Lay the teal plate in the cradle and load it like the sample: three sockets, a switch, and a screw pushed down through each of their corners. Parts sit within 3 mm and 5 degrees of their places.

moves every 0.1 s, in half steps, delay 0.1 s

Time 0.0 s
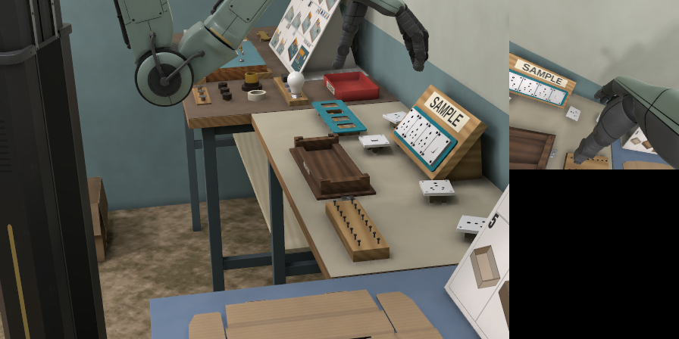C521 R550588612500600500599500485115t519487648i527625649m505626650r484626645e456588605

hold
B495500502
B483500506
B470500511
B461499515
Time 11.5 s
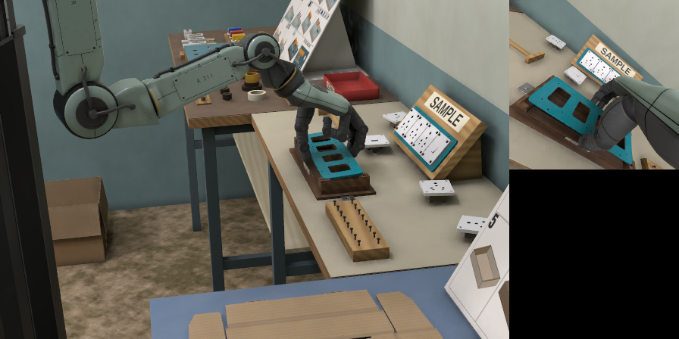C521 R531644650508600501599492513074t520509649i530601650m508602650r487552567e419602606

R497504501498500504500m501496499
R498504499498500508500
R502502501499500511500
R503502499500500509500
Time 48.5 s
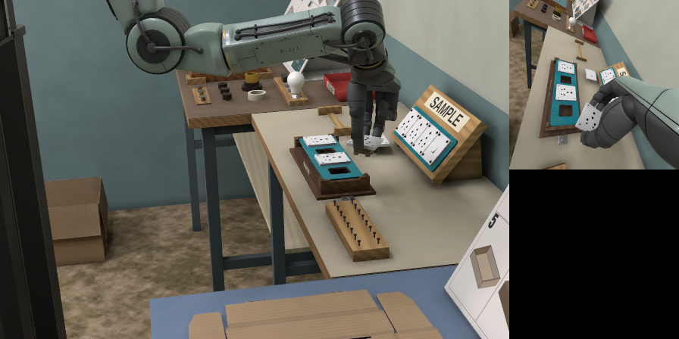C521 R543626623492600498552506586059t519516649i531595650m508595650r486549577e451574604

R474502572501556503500m500498499r500500499
R475502570503554504500t500504500
R475500566502552505500i500498500r500500498
R476502564502548505500t500505500
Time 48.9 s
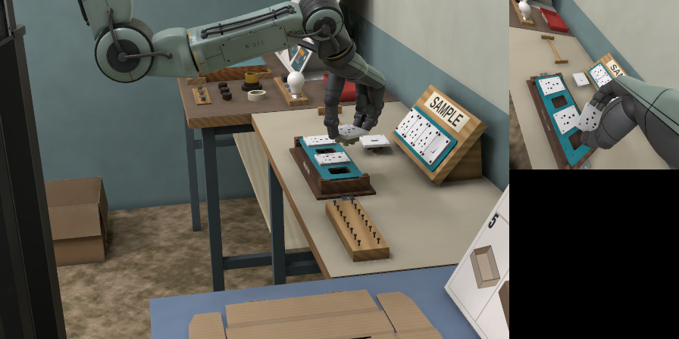C521 R538626637489599501579508561059t519517649i531595650m508595650r486549576e440577607

R478504563503546504500t501506500r500500498
R477512560503546504500t501505500
R477524556503544504500
R482536547503536504500t500503500
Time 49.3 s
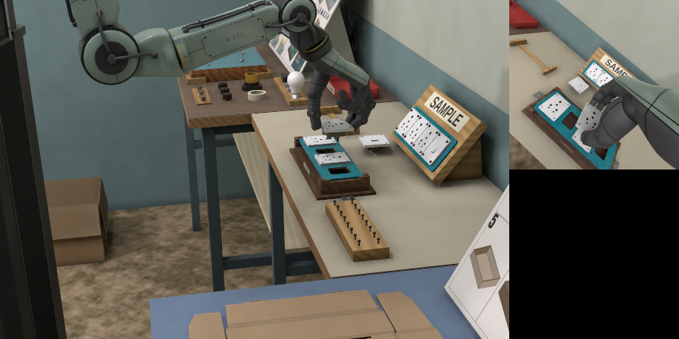C521 R533628651487599507595510530059t520517649i531595650m508595650r486549574e432579610

R490544531502524501500
R494538513502512501500r500500501
R496520503
Rt500505500
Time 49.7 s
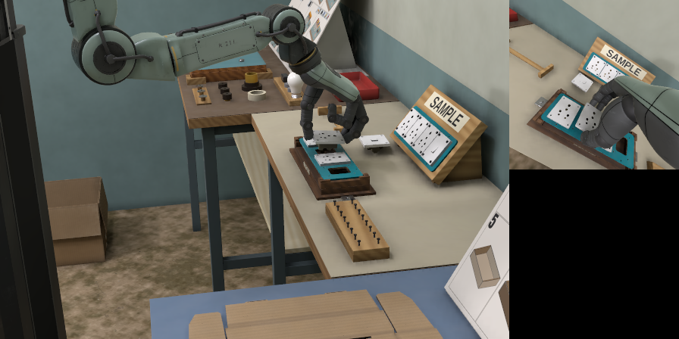C521 R531636656487599510598512514059t520517649i531595650m508595650r486549574e429579610

R500500500
Rt500504499
hold
R499504502
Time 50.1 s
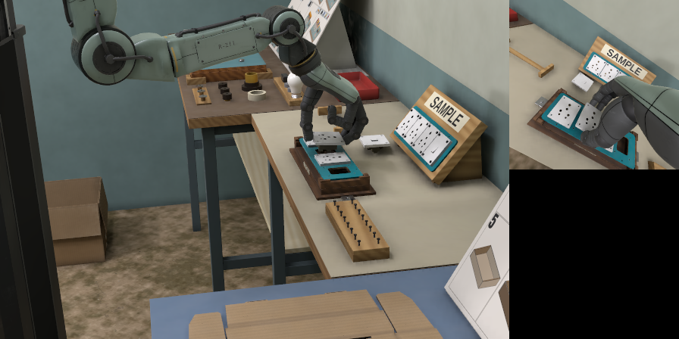C521 R531636657487599510598512515059t520517649i531595650m508595650r486549574e429579610

R499506502502500501500
R500508500t500505500
R501506498r500500499
R500506500498500499500
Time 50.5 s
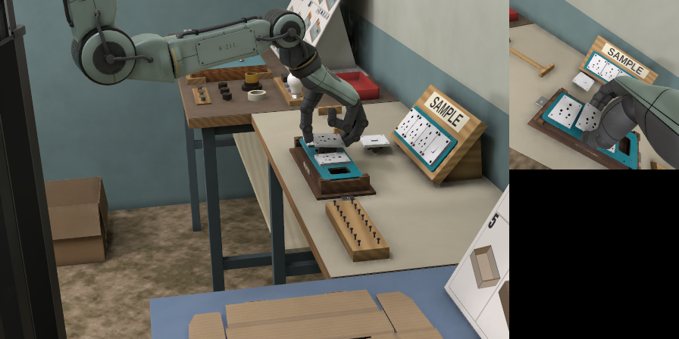C521 R531638657487599511598512515059t519517649i531595650m508595650r486549574e429579610

R497506501495500496500
R496506503494500490500t500504500
R496506503493500488500
R494506504491500487500
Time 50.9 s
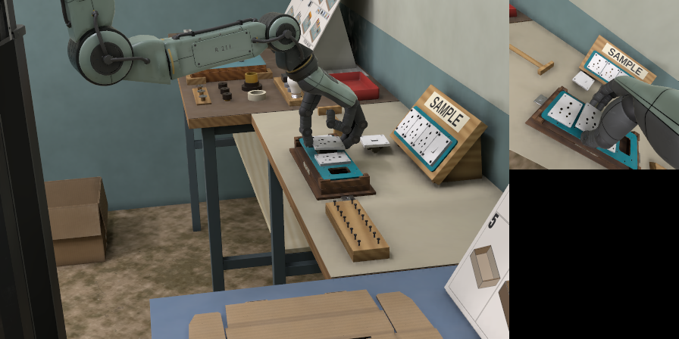C521 R530639657492600506599507514059t519517649i531595650m508595650r486549574e427579610

R494508504492500489500
R496512505493498492500r500500501
R499510502
R499504502499500497500
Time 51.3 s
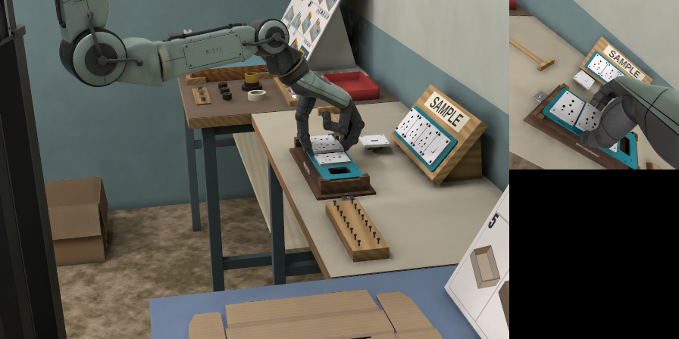C521 R530641657498600501599501515059t519517649i531595650m508595650r486549574e425579609

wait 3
Rt500502500i500499500m500499500
Rt500501500i500499500m500499500
Rt500499500i500501500m500501500
hold
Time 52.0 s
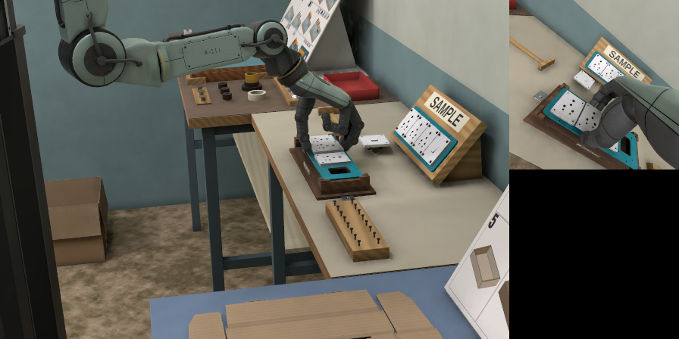C521 R530642657499600501599500515060t519516649i531595650m508595650r486549574e424579609

Rt500499500i500502500m500502500
Rt500499500i500502500m500502500
Rt500495500i500505500m500506500
Rt500494500i500506500m500509500r500500502
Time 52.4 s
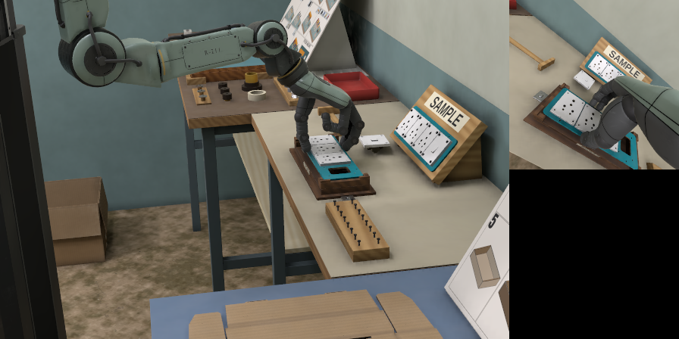C521 R530642657499600501599500515065t519514649i531598650m508598650r486549574e424579609

Rm500505500r500499504
hold
R505490503500492500500r500500503
R515468510500478500500
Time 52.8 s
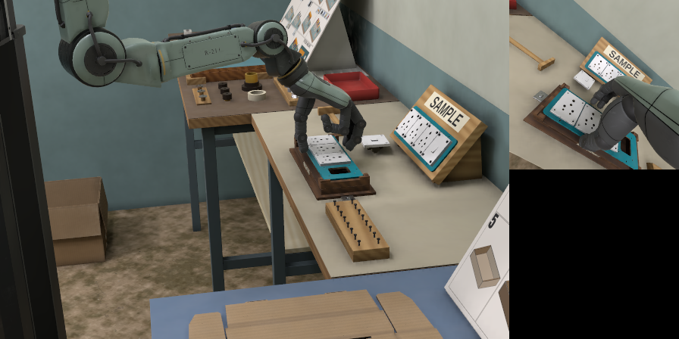C521 R530641658499600501599501517074t519510649i531603650m508604650r486548579e425579609

R525458517500464500500
R532468522500454500500
R535482524500448500500
R537490525500444500500
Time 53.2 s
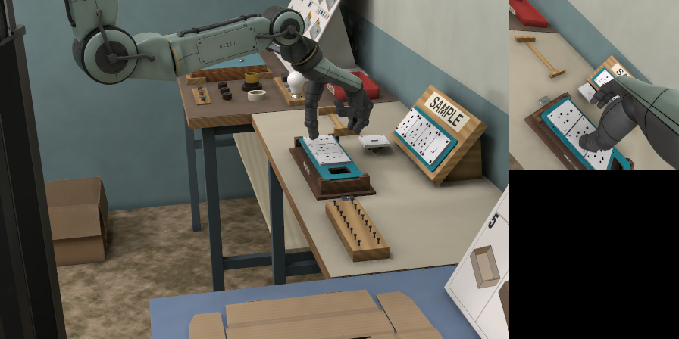C521 R536634662499600500588501548075t519509649i531603650m508604650r486549579e433578612

R538494527500442500500
R538498527500440500500
R540500528500438500500
R541500529502436501500
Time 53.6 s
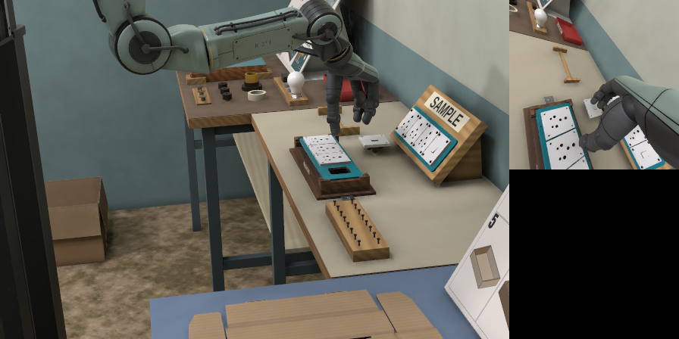C521 R544633668499600499562501578075t519509649i531603650m508604650r486549579e445576615

R541502529502438501500
R537506525501446498500
R530510521501454498500
R524510519500460500500
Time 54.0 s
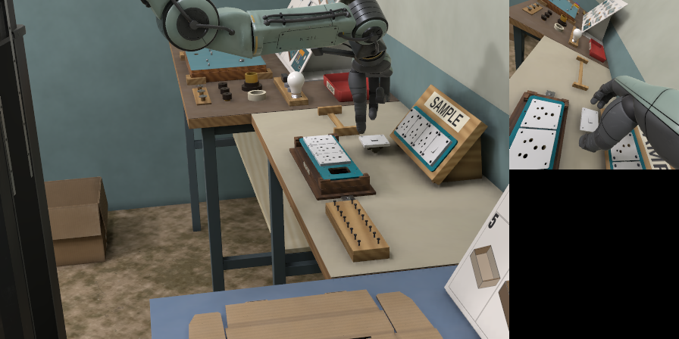C521 R553635674500600500518500598075t519509649i531603650m508604650r486549579e470565620

R522512515500466500500
R519518511502474501500
R515524510502480501500
R510522507500484500500
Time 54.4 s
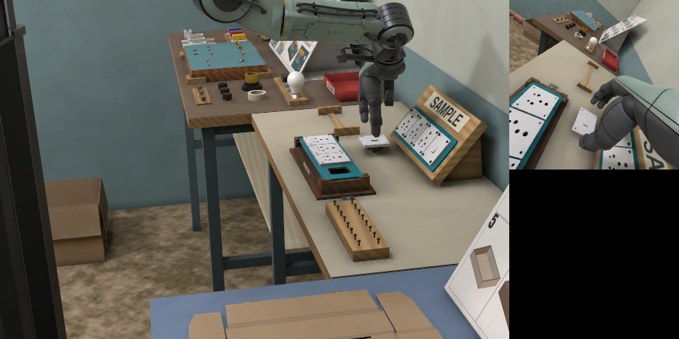C521 R557639677499600500497500600075t519509649i531603650m508604650r486549579e485554625

R505512504
hold
hold
hold
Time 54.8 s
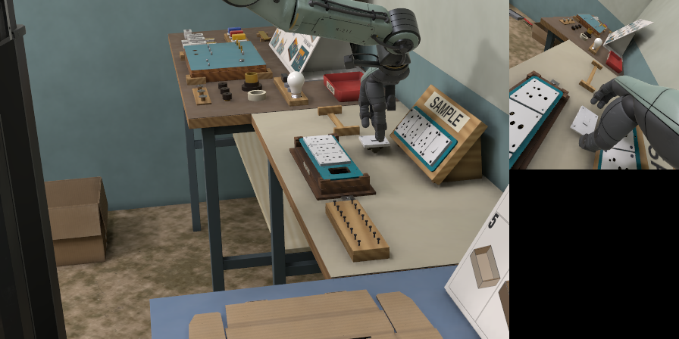C521 R558640678500600500493500600075t519509649i531603650m508604650r486549579e489550626

R498514499
R496526500
R497528501501498498500
R499524502
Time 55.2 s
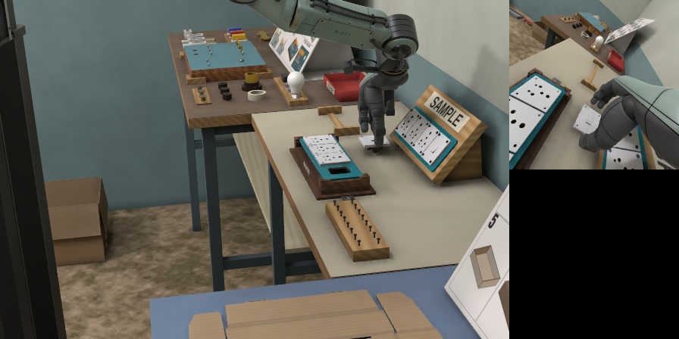C521 R557645678500600500493500600075t519509649i531603650m508604650r486549579e491548627

R500512500500500500500
hold
hold
hold
Rt500501500i500499500m500498500
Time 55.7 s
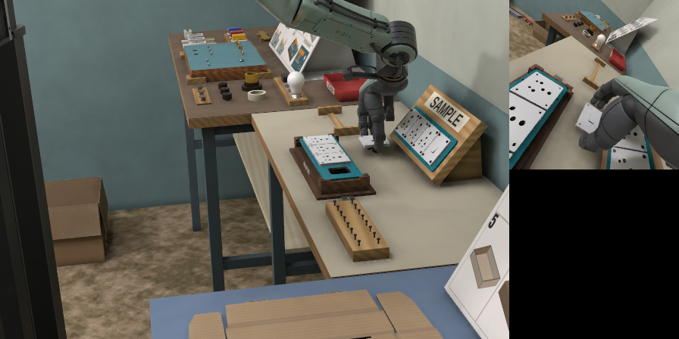C521 R557647678500600500493500600075t519509649i531603650m508604650r486549579e494545627

Rt500504500i500496500m500495500
Rm500495500
Rt500504500i500496500m500495500
Rt500504500i500496500m500495500
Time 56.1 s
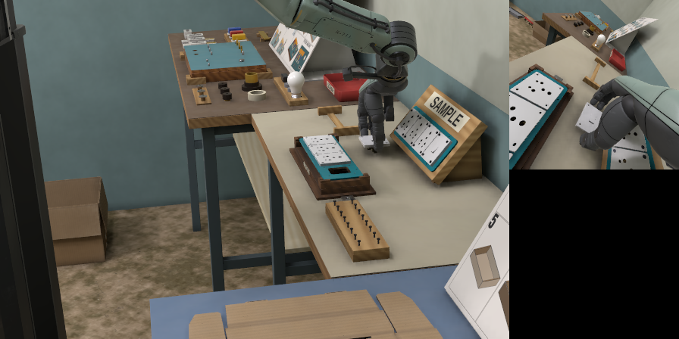C521 R557647678500600500493500600067t519513649i531599650m508599650r486549579e494545627

Ri500496500
Rt500499500i500500499m500500501
Rt500508499i500496499m500496499r500500499
Rt501521497i499490499m500490498r500500496
Rt502529495i499486499m499486497
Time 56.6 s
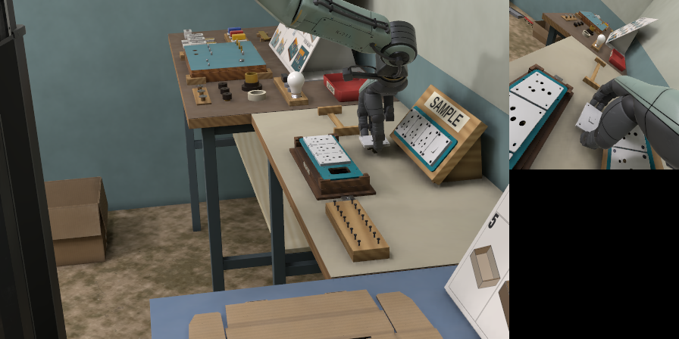C521 R557647678500600500493500600058t519517649i531595649m508595650r486549579e494545627

R500498500t502521497i499490499m499489498r500500496
R501488498500502500500t501514498i499493499m500493498r500500497
R499474497500504500500t501509499i500495500m500495499r500500497
R496468494500504500500t500506500i500497500m500497500r500501497
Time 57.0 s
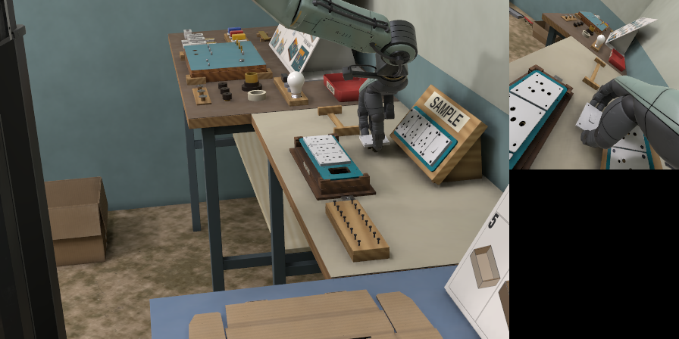C521 R557646678500600500493500600057t520518649i530594650m508594650r486549574e492547627

R496468494500504500500t500504500i500498500m500498500r500501497
R495470491499508502500t500502500i500499500m500499500r500501497
R493472483499516502500t500502500r500501499
R490472475499522502500t500501500i500500499m500499500r500500502
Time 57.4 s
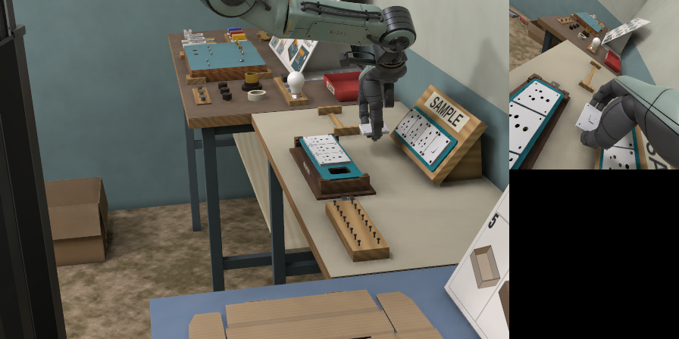C521 R556638676500600500499500600059t520516649i531594650m508594650r486550570e481558623

R486472469496524503500t500501500r500499504
R484474465496528503500t500501500m500500499r500499504
R480484455498540504500t500504499i500498500m500498499
R474492443497552505500t500508499i500497500m500496499r500500499
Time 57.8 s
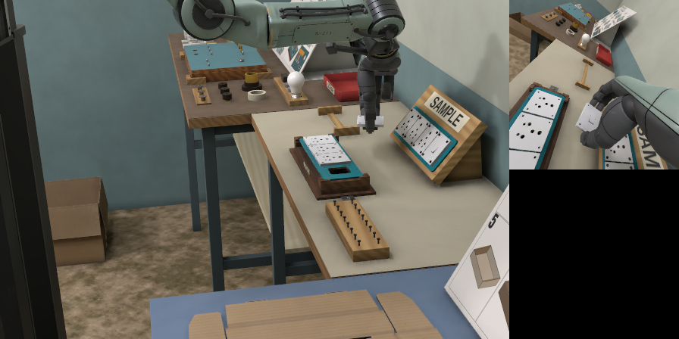C521 R554632670498600498516502599060t519516649i531595649m508595650r486549573e472564619

R470496434496558507500t500511499i500495500m500495499r500501497
R468500429498560508500t500509499
R469502427499562506500r500501497
R470502430499562506500t500506500i499496500m500496500r500501497
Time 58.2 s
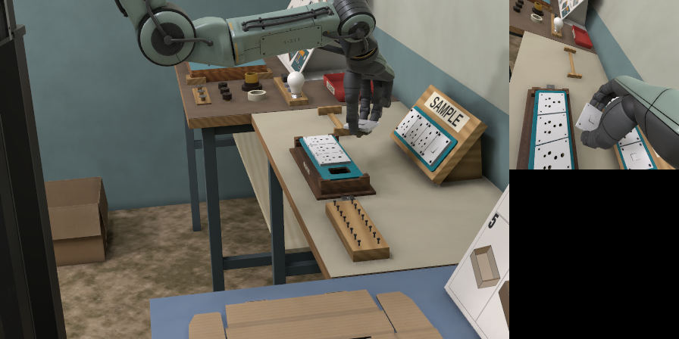C521 R547631656493600499555505583058t519517648i531594649m508594649r486550572e454573613

R470502430499562506500t500505500i499497500m500497500
R468504429498562508500t500503500i500498500r500500501
R470508430501560507500i500499500m500498500r500499503
R473512433502556505500t500503500m500499500r500499504
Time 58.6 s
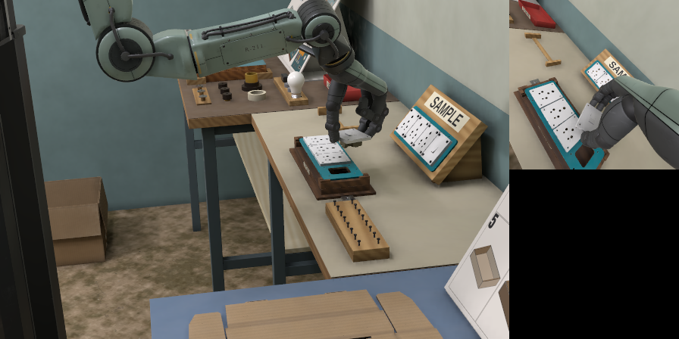C521 R539631639488599505589509544059t519516649i531594650m508594650r486551570e434578608

R477522447500544504500t501502500r500499503
R483530463498532504500i500499500r500499503
R490524480498518504500r500499503
Rt500504500
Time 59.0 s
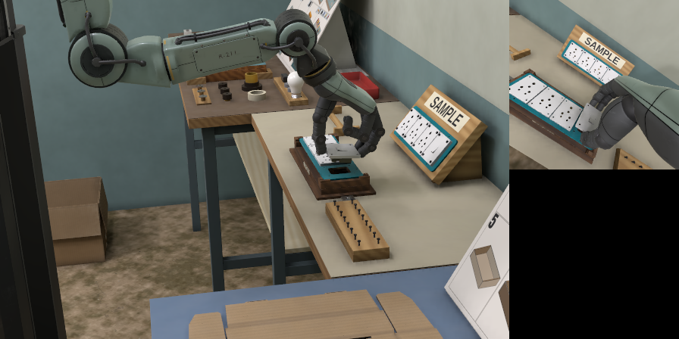C521 R535635629487599510598511517059t520516649i531594650m508594650r486549574e428579607

Ri500498500m500498500
Rr500500499
R500500500
R500504500501498498500t500503500
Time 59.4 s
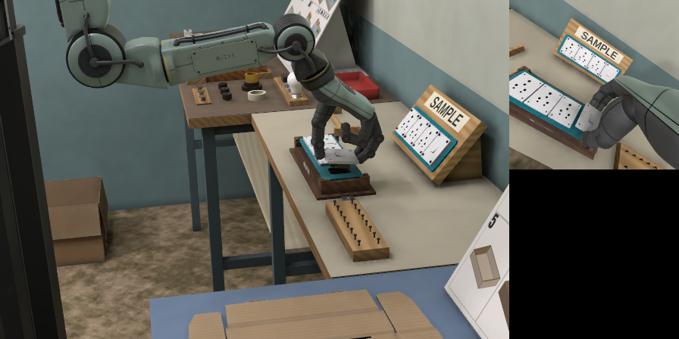C521 R535636628487599509598512514059t520516649i531594650m508594650r486549575e427579607

R501510498504496497500t500502500i500499500
R501510498r500500501
R500508500
R499508502t500503500
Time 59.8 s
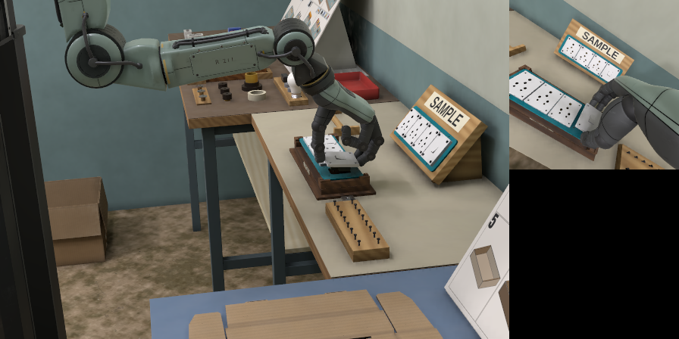C521 R535638628488599511598510516059t520516649i531594650m508594650r486549575e427579607

R497508501497500496500t500504500
R497506501495500493500
R496504503492500489500t500503500
R496506503491500487500
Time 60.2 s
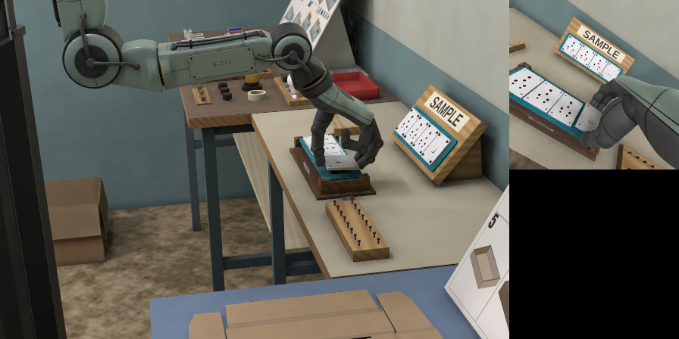C521 R535640628490599509598508516059t520516649i531594650m508594650r486549576e425579607

R494506504491500487500
R494508504494500490500
R498508504496500494500
R499506502497500496500
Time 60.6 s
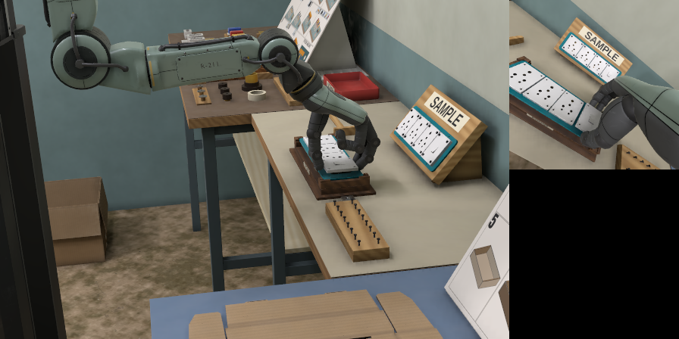C521 R534641629500600502599500516059t520516649i531594650m508594650r486549576e420579607

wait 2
Rt500502500m500499500
Rt500501500i500499500m500499500
Rt500499500i500501500m500501500
hold
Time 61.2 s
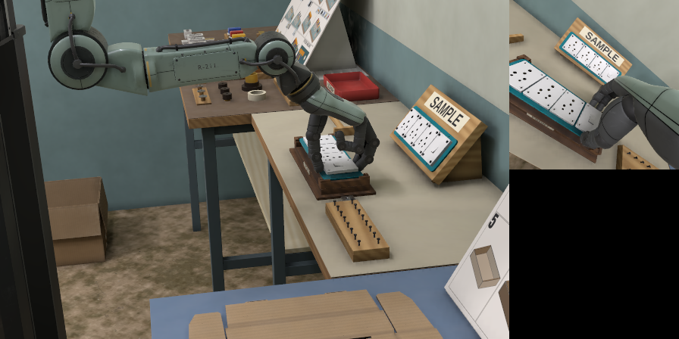C521 R534642629501600501599499516060t520515649i531594650m508594650r486549576e419579606

Rt500499500i500502500m500502500
Rt500499500i500502500m500502500
Rt500495500i500505500m500506500
Ri500506500m500510500r500500502
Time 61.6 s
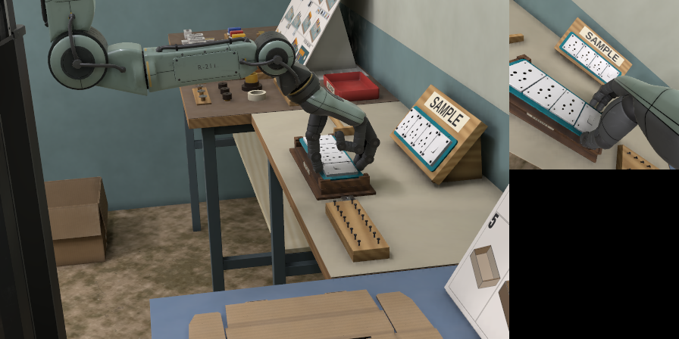C521 R534642629501600501599499516063t520514649i531597650m508595650r486549576e419579606

Rt500497500r500500503
Rm500502500r500500503
R500492500
R500476500
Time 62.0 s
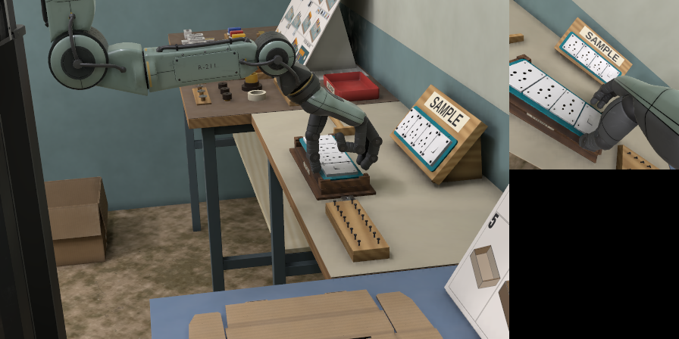C521 R534641629501600501599499516074t519510649i531602650m508603650r486549579e419579606

R500464500r500500501
R498462499
R500470500
hold
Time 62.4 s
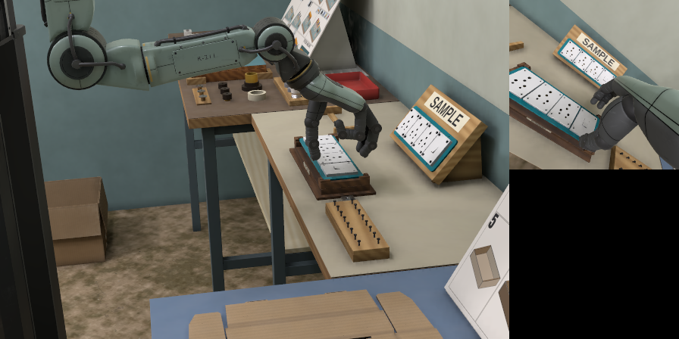C521 R534634629501600501599499516073t519510649i531602650m508603650r486549580e419579606

hold
R500500500
hold
Ri499501500m500499500
Rt500496500i497506501m499489497
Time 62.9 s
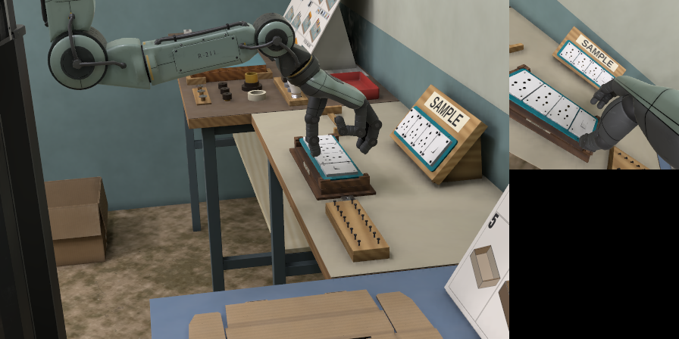C521 R534633629501600501599499516073t519510649i531602650m508603650r486549580e419579606

Rt500488500i494514501m498464479
Rt500481499i493515500m499456458
Rt500482498i492515497m501469451
Rm501487468
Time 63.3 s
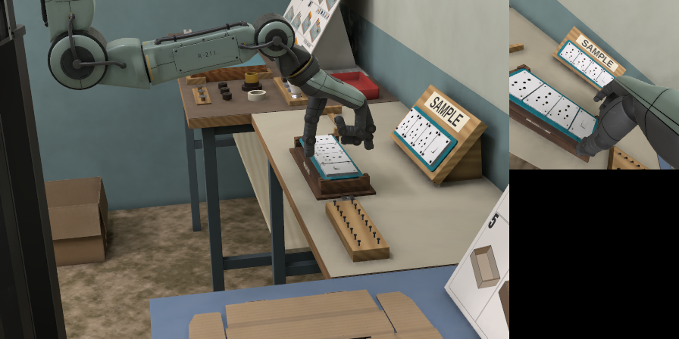C521 R534633629501600501599499516076t519494649i524619651m507559616r486549580e419579606

hold
Rm500499493
hold
hold
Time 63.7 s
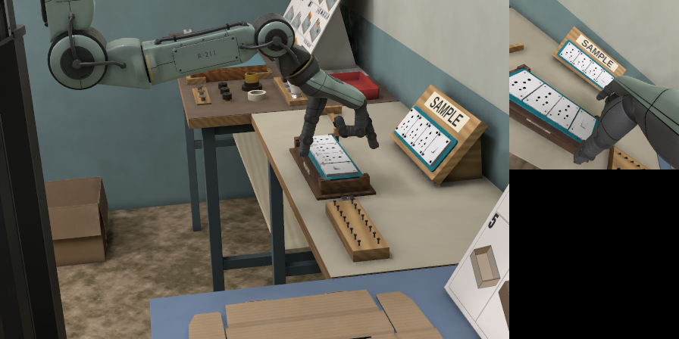C521 R534633629501600501599499516083t519487647i520625648m507553591r486549580e419579606

hold
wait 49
R501494485494500499500t500508502i500491502
R502490470487502498500t500512502i500487502
R503498462485502499500t500514501i500486501
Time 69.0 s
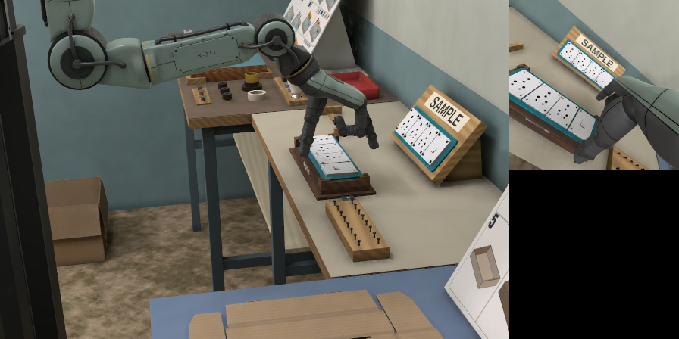C521 R534632626501600498599499516076t519491648i520619650m508553590r486549580e419579606

R503510457483500498500t500511500i500489500
R503514457483500498500t500509500i500490500
R503516457483500498500t500508499i500490494
R503514457481502497500t500508496i500490488
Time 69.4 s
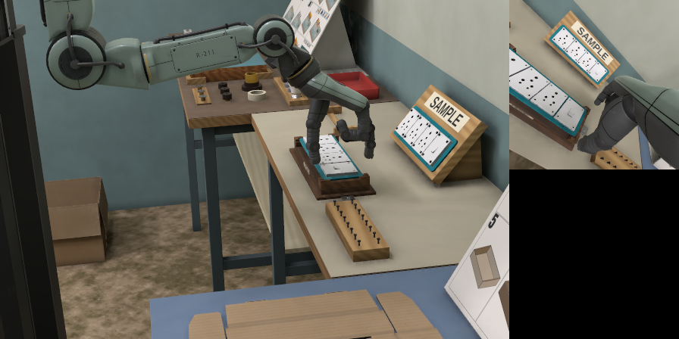C521 R535634618502599488599500515055t519505649i520605650m508553590r486549580e419579606

R503514457481502497500t500509489i501491484
R502516459481500497500t501510484i502492487
R502516459481500497500t502509485i502491493
R503516457484500497500t502509490i502490497
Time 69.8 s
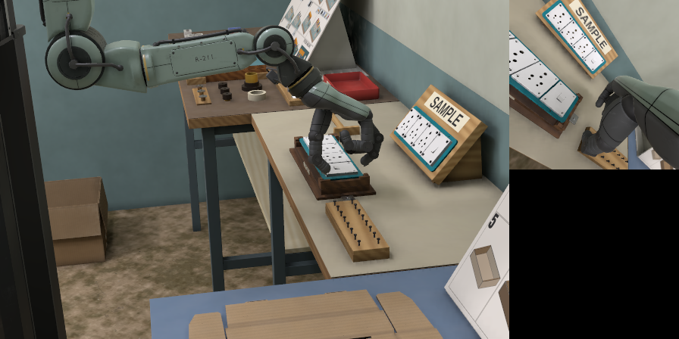C521 R535638607504596473599500515032t521520635i522589632m508553590r486549580e418579606

R501516456484502497500t501509496i501490500
R501516456481502497500t500509499i501490500
R501518461483500498500i501490500
R502518472487500498500t501505500i501494500
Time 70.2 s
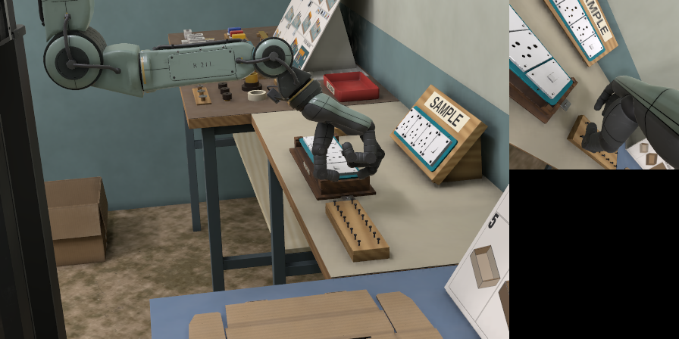C521 R536641598505592462599500514017t522529629i523578631m508553590r486549580e418579606

R503518486t501507500i501495500
R501510494496500498500t500509500i500497500
R499504497498500499500t500504500i500499500
R499500502t500498499i501496499m500500498r500500499
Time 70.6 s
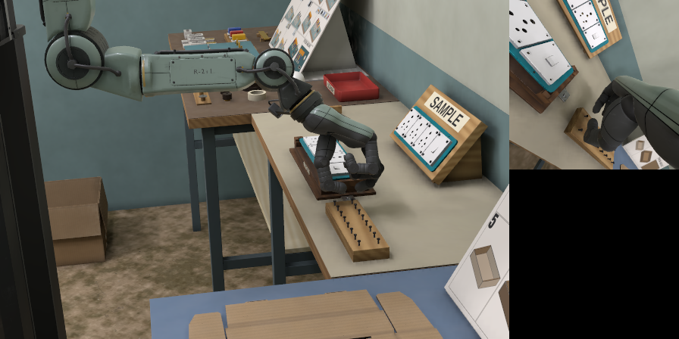C521 R536644593506590457599500514004t523538629i524571631m508553590r486549580e418579606

Rt500497500i500499500m500500499r500499500
Rt500502500
Rt500505500m500500501
R500506500t500501500
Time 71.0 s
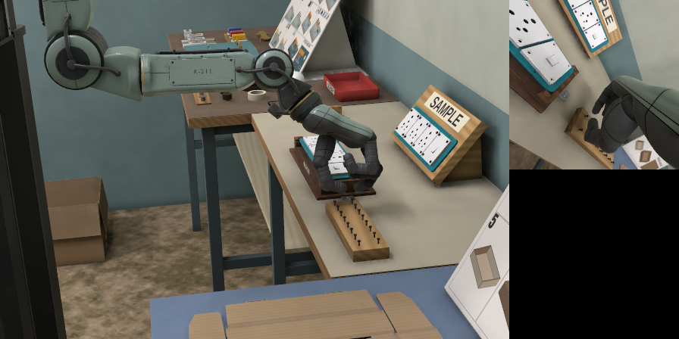C521 R536644593506590457599500514003t523539629i524569631m508553589r486548580e418579606

R502514501t500502499i500497499m500500499r500501499
R502518501t500501500i500500499m500500501r500501500
R502516501t500501499i500499499m500500501
Rt500502500i500501500m500500501
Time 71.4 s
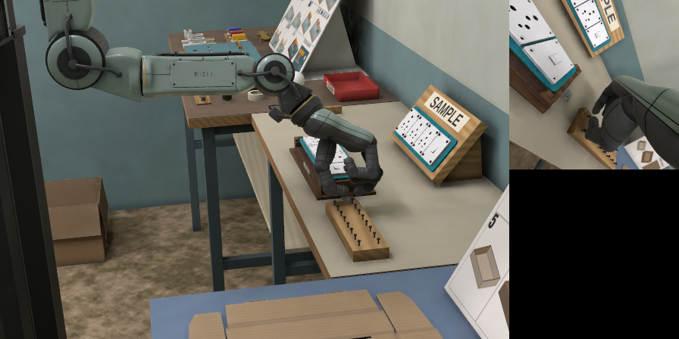C521 R537647594506590457599500514000t523542629i524568630m508553589r486549579e419579607

R499504502
hold
R498500499
hold
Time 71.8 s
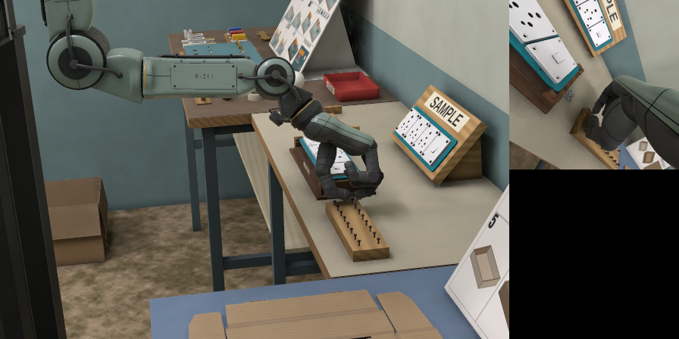C521 R537648594506590457599500514000t523543628i525569630m508553590r486549580e419579607

hold
hold
R501498498
hold
R500500500
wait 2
Rt500503500i500497500
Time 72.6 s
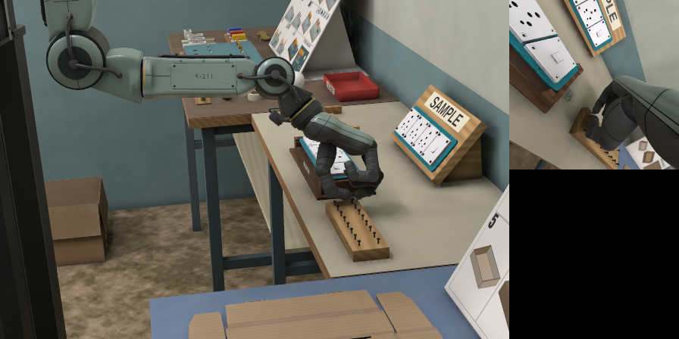C521 R537648593506590457599500514000t523543628i525569630m508553590r486549580e419579607

Rt499504500i500496500
Rt499504500i500496500
Rt500504500i501496500
Rt500501500i500499500
